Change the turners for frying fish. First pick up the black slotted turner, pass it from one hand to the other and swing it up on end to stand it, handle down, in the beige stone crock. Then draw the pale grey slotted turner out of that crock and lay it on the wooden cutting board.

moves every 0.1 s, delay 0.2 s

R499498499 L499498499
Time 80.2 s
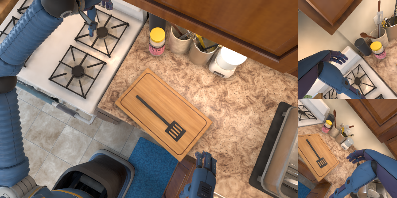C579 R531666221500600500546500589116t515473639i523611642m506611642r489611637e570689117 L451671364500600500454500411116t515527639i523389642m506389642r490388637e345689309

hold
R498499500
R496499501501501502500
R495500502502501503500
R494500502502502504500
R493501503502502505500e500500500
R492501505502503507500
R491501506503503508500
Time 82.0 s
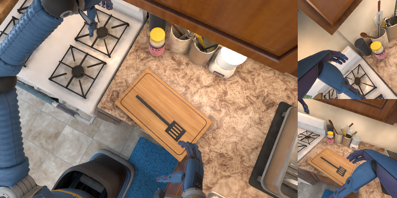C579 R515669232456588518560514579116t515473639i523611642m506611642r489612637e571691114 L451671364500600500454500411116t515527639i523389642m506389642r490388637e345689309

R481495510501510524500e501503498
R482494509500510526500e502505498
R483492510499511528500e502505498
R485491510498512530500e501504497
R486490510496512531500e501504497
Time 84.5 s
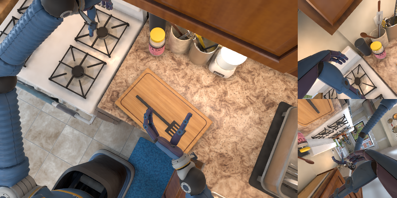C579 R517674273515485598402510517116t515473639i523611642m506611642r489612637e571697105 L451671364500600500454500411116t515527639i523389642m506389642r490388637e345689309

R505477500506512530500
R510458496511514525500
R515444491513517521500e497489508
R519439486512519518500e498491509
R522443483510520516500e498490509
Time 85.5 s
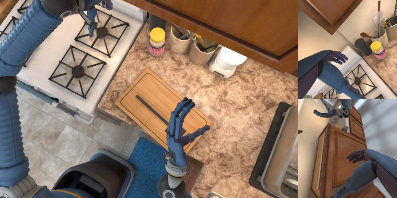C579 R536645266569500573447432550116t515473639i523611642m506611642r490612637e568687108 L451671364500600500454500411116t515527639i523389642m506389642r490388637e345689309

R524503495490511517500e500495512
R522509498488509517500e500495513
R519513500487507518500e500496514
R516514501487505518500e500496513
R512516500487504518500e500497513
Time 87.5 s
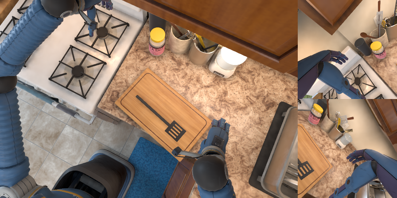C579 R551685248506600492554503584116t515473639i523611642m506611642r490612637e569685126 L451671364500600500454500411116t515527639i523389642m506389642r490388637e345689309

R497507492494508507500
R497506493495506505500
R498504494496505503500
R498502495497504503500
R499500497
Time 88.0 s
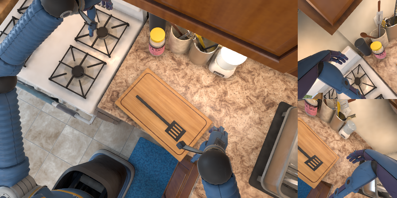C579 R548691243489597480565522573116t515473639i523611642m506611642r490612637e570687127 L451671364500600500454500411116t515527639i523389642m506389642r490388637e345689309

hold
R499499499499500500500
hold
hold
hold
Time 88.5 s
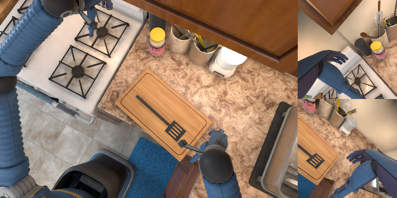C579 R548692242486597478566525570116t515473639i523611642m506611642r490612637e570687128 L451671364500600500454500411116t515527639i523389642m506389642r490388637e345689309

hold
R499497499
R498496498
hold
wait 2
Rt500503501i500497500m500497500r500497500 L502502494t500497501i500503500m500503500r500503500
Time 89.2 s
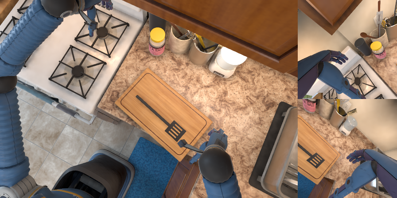C579 R548692241486597478566525570116t515473639i523611642m506611642r490612637e570686128 L451671364500600500454500411116t515527639i523389642m506389642r490388637e345689309

Rt500506502i500493500m500493500r500493500 L506507489500501500500t500494502i500507500m500507500r500507500
Rt500508502i500491500m500490500r500491500 L512514481499502500500t500492502i500509500m500510500r500509500
Rt500509501i500490500m500490500r500490500 L517519474499503500500t500491501i500510500m500510500r500510500
Rt500509502i500490500m500490500r500490500 L520523469499504501500t500491502i500510500m500510500r500510500
Rt500508502i500489500m500490500r500489500 L521524466499504501500t499492502i500511500m500510500r500511500e506512505
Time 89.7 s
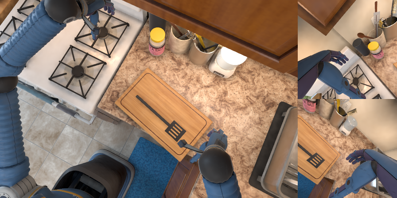C579 R548692241486597478566525570107t515480641i523602642m506602642r490603637e570686128 L454675358500600499452499412107t515519641i523397642m506398642r490397637e345692310

Rt500511501i500489500m500489500r500489500 L522526465499504500500t500489500i500511500m500511500r500511500e506512505
Ri500490500m500489500r500489500 L522525465499504500500t500492499i500511500m500511500r500511500e507511504
Ri500490500m500489500r500490500 L522526466498503501500t500495499i500510500m500511500r500510500
Rt499504500i500495500m500494500r500495500 L522526467498503501500t500496501i500510500m500511500r500510500
Rt500506498i500495500m500495500r500495500 L522525467499504500500t500494499i500510500m500511500r500511500
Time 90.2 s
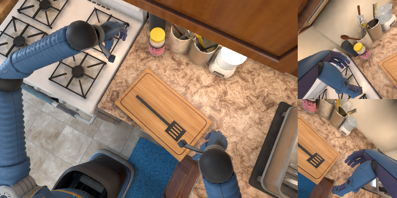C579 R548692241486597478566525570077t515495643i523587642m506587642r490587637e570686128 L465688342499600499446498416077t515505642i523414642m506413642r490413637e346697312

Rt500508499i500496500m500496500r500496500 L522525466499504500500t500492499i500511500m500510500r500511500
Rt500506501i500496500r500496500 L522525466498504501500t500494500i500511500m500510500r500511500
Rt500505501 L522525466498504501500t500493501i500506500m500505500r500505500e517510502
Rt500501500e502503505 L522525466499504500500t500491501i500505500m500505500r500505500
Rt500504501i500497500m500498500 L521525466499503500500t500490501i500504500m500504500r500504500
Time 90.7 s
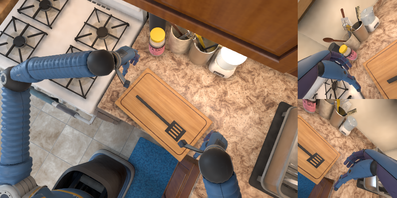C579 R548692241486597478566525570061t515501643i523578642m506577642r490578637e570686128 L477702325497600496441495419053t515499643i523431642m506430642r490430637e354703314

Rt500501500i500499500m501500500 L521527466499503501500t500489501i500503500r500503500
Rm500499500 L522525466499504501500t500499500m500501500
Rt500501500i500502500m500501500 L521525467498504500500t500493501i500505499m500503499e520511500
Rt500501500i500501500 L521525467498504500500t500499500i500501500m501500500
L519525470499503500500t500496500i500499500m500499500
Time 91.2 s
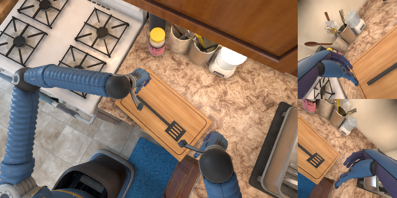C579 R548692241486597478566526570057t515504644i523576642m506576642r490578637e570687128 L490718305495600495435493424035t515487644i523437642m506436642r490436637e365709314

L517526473t500499500i500498500m500499500
L514525478500501500500t500492501i499504499m500502500
L511524481t500499500i500499500m500500501
L509523483t500500499i500499500m499500500
L508521485t500502499i501497501m500499500
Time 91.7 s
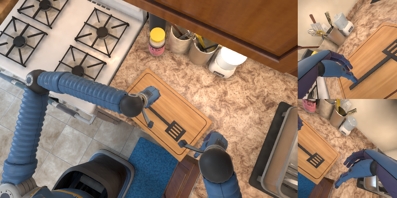C579 R548692241486597478566526570056t515505644i523577642m506577642r490578637e570687128 L500733290494600494432492427026t515479645i522440641m506438642r490436637e374714313

L506515488e510508499
L504509492e505506500
L501503496e503504500
Le502503500
hold
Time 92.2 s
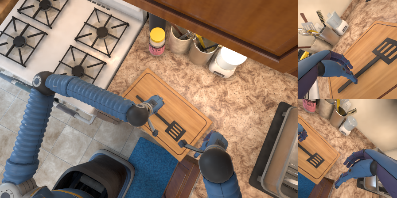C579 R548692241486597478566525570056t515505644i523577642m506577642r490578637e570687128 L503741285494600494432492427029t515481644i523437642m506437642r490436637e378717313

hold
hold
hold
hold
R498498500 L498497500
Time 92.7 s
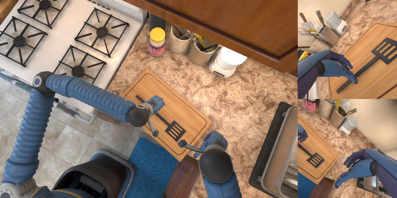C579 R548692241486597478566526570056t515505644i523577642m506577642r490578637e570687128 L504742284494600494432492427029t515481644i523437642m506437642r490436637e378717313

L497496500
R498498500
hold
hold
L499502499
L500507500
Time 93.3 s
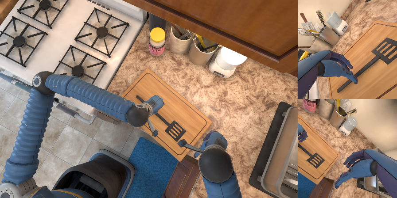C579 R548692242486597478566526570056t515505644i523577642m506577642r490578637e570687128 L503741284494600494432492427029t515481644i523437642m506437642r490436637e377717313

L500512501499500500500
L501515501
L500516501
L500515501
L499512500
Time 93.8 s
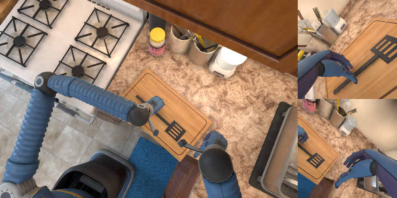C579 R548692242486597478566526570056t515505644i523577642m506577642r490578637e570687128 L504748285494600493432491427029t515481644i523437642m506437642r490436637e378721313

L499509499
L498506499
L498504499e501502500
hold
hold
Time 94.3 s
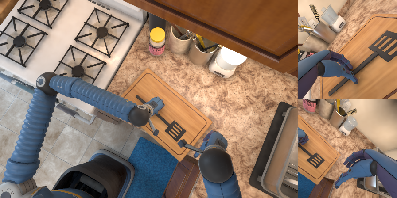C579 R548692241486597478566525570056t515505644i523577642m506577642r490578637e570687128 L504753285495600494432492427029t515481644i523437642m506437642r490436637e377724314

L499501499t500498500i500501501m500501500r500502500
L499498499t500495500i500504501m500505500r500505500
Lt500495500
Lt500495500i500505500m500505500r500505500
Lt500495500i500506500m500505500r500505500
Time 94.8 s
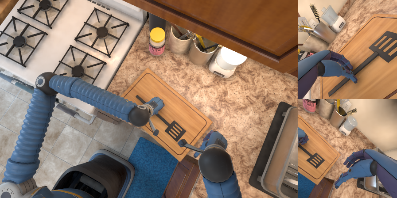C579 R548692242486597478566526570056t515505644i523577642m506577642r490578637e570687129 L504753285495600493432491427023t515477644i523439642m506440642r490439637e377724314

Lt500499500i500501500m499500500
Lt500495500i499503499m500501499
L498498500t500491500i499504498m500502499r500505500
L495498503t500489500i499506498m500503499
L490498508
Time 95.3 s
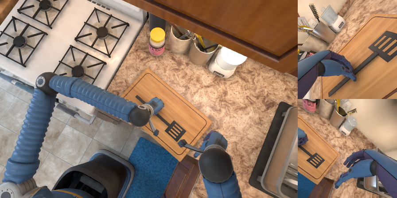C579 R548692242486597478566526570056t515505644i523577642m506577642r490578637e570687128 L504753285494600493432491427013t515472644i523444642m506444641r490445637e377724314

L482498515t501490499m500503499r500502499
L476498520r500502499
L471499524e469505507
L470499525i499506498m500503499
L470498525t500492500i499505499
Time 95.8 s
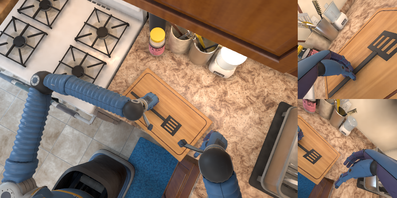C579 R548692242486597478566526570056t515505644i523577642m506577642r490578637e570687129 L497753292494600493432491427010t515470644i523445642m506445641r490448638e370725316

L470498525t500493500i500504499m500502500
L470499526t500494500r500501500
L470499526t500495500i500503499e469505502
L471499525t500495500e471503501
L473499523t500495500
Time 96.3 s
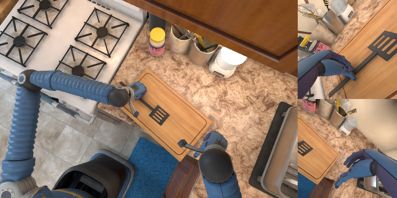C579 R548692242486597478566526570056t515505644i523577642m506577642r490578637e570687128 L482753306494600493432491427011t515471644i523445642m506445642r490449638e353728319

L479500517t500496500i499502499
L487498511
L493499505
Lt500494500
Li500503499r500501499
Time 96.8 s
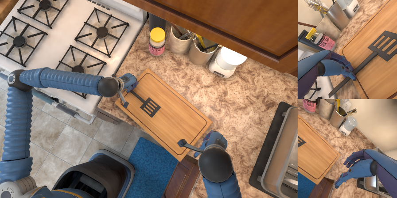C579 R548692242486597478566526570056t515505644i523577642m506577642r490578637e570687128 L471753316494600493432491427011t515472644i523445642m506446642r490449638e339729319

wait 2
L499498499t500497500i500501500m500501500r500501500
Lt500499500i499500500m500500501r500500501
L499497499t500501500i500499500m500499500r500499500
L499497500t500501500
L496497501501500499500t500502500i500499500m500499499r500498500
L493498503503500497500t500502500i500498500m500498500r500498500
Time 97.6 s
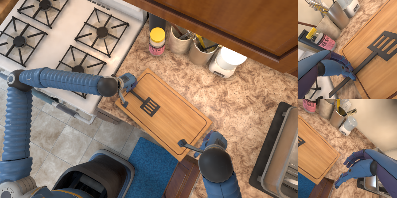C579 R548692242486597478566526570056t515505644i523577642m506577642r490578637e570687128 L471752316494600493432491427013t515473644i523444642m506445642r490448637e339729319

L488498506505499495500t500506500i500495500m500495500r500494500
L484499508507498494500m500495500r500492500
L484501508509498492500r500492500
L486503507511498491500i500499500e473510498
L489504503511499491500e475511498
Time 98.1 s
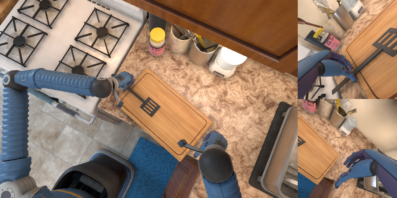C579 R548692242486597478566525570056t515505644i523577642m506577642r490578637e570687128 L466753320503600503434505425023t515478644i523439642m506439642r490439638e330732319

L493504500510500491500e481512498
L496503499507500493500e488509498
L498502499505500496500e494507499
hold
hold
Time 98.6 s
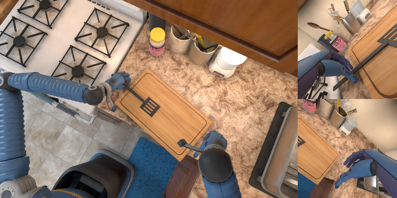C579 R548692242486597478566525570056t515505644i523577642m506577642r490578637e570687128 L464755322516597518436524427024t515478644i523439642m506439642r490437637e321735318

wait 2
L499498499
Lt500496500i500503500m500503500r500504500
R499498499 Lt500495500i500505500m500505500r500505500
Lt500495500r500505500
Lt500495500i500505500m500505500r500505500
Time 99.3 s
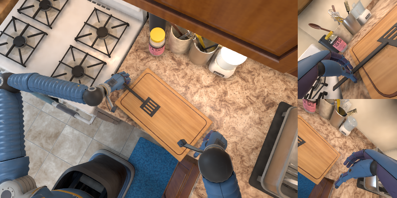C579 R548692242486597478566525570056t515505644i523577642m506577642r490578637e570687128 L463755322517597519436525427023t515477644i523440642m506440642r490438638e320736318

Lt499500500i500501500m499500500r500506500
Lt500492500i499503498m500501499r500501499
Lt501483500i499507497m500503498r500502499
Lt501477499i498510496m500505498r500502499
R499497501 L499496499i498511496
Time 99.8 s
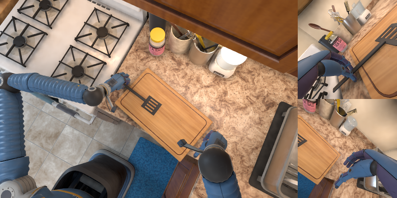C579 R548692242486597478566525570056t515505644i523577642m506577642r490578637e570687128 L464755322517597519436525427015t515473645i523444642m506444642r489444638e320736318

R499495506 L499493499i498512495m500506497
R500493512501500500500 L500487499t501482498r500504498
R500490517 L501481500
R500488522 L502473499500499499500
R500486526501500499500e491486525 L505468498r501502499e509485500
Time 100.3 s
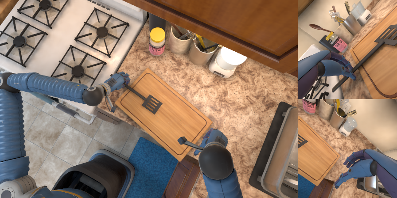C579 R548690245486597479566525570056t515505644i523577642m506577642r490578637e569685133 L464752322517597519436525427012t515471645i523443642m506444641r489445637e321734318

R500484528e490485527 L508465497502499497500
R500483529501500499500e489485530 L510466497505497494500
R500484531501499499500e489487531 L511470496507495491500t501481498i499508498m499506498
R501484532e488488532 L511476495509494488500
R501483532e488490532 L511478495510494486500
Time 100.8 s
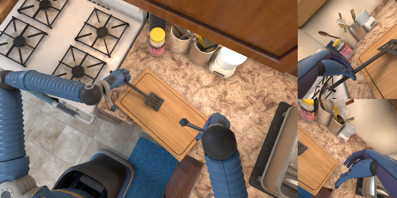C579 R549683260487597479566524571056t515505644i523577642m506577642r490578637e564677146 L468736321522595524441532426010t515470645i522447641m506444642r490445637e326726318

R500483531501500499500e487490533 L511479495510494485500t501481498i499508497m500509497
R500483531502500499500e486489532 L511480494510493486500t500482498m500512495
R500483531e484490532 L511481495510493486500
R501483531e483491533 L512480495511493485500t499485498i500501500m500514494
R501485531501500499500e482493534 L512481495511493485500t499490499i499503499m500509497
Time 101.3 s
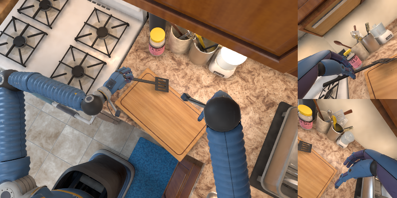C579 R550676276488597480566523572056t515505644i523577642m506577642r490578637e559672159 L474726320539583541459555428005t516467644i522452640m505442643r490446636e330727319

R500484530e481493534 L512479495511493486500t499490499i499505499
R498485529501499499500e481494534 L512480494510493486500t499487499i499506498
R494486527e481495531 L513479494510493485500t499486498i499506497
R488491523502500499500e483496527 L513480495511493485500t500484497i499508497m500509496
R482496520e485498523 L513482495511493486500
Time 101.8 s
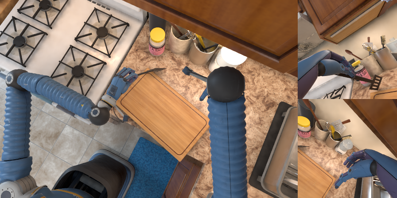C579 R550668293488598481566522572056t515505644i523577642m506577642r490578637e549667175 L481714319552561560485575436000t515463644i522452640m505448642r490447636e339728319

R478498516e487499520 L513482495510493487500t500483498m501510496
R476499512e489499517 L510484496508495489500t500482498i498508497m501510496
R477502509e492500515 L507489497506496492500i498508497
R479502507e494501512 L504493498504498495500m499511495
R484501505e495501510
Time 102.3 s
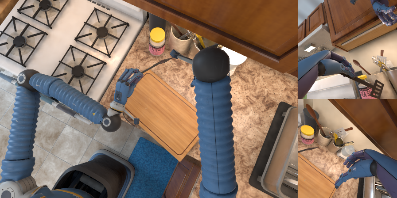C579 R540666305489598483566520573056t515505644i523577642m506577642r490578637e542664186 L488704318556535575513586450000t515464644i522454641m506449643r490447636e353729319

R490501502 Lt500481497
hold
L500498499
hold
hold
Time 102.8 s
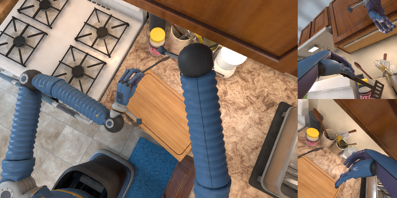C579 R534668307489598483566520573056t515505644i523577642m506577642r490578637e540663187 L489703318556532576516586452000t515464644i522454641m505449643r490447636e354729319

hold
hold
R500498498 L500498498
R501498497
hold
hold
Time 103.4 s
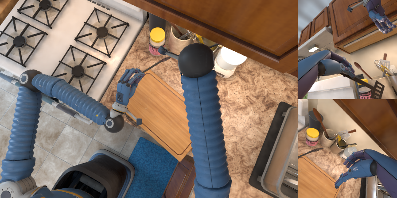C579 R535668307489598483566520573056t515505644i523577642m506577642r490578637e540663187 L489703318556532576516586452000t515464644i522454641m505449643r490447636e354729319

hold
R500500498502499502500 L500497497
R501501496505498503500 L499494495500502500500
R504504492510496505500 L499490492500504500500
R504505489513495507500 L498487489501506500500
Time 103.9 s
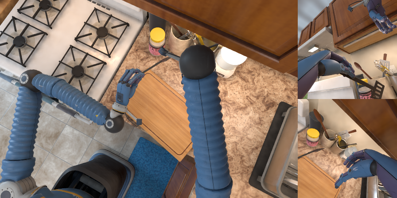C579 R535668307488598485565520574056t515505644i523577642m506577642r490578637e541664186 L489702317556532576516586452000t515464644i522454641m505449643r490447636e354729319

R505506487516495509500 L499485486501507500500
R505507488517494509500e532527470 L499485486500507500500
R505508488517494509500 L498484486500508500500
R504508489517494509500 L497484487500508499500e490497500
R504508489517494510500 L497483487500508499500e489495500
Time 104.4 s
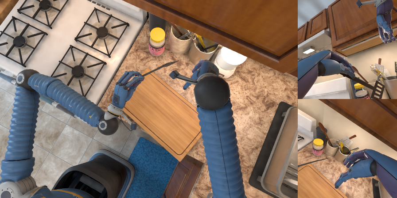C579 R537672302475596511555505584056t515505644i523577642m506577642r490578637e559677168 L489696311565532568509586451000t515464644i522454641m505449643r490447636e350727319

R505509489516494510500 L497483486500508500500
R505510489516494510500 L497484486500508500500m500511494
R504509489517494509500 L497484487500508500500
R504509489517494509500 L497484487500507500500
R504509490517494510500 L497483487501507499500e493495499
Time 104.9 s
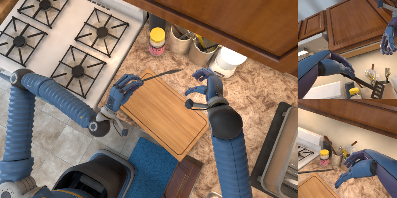C579 R538676299459585533547489588056t515505644i523577642m506577642r490578637e570691155 L489689304574532559503586450000t515464644i522454641m505449642r490447636e346725319

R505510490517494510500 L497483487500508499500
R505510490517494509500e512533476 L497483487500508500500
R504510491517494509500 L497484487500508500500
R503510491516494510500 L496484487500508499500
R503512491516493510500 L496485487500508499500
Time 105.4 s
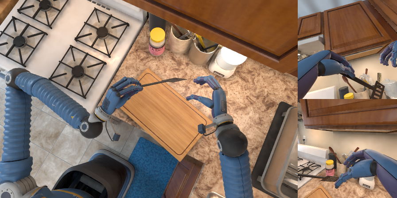C579 R540681295443565551540468586056t515505644i523577642m506577642r490578637e578710141 L488681297581532549496586450000t515464644i522454641m506450642r490447636e343721318

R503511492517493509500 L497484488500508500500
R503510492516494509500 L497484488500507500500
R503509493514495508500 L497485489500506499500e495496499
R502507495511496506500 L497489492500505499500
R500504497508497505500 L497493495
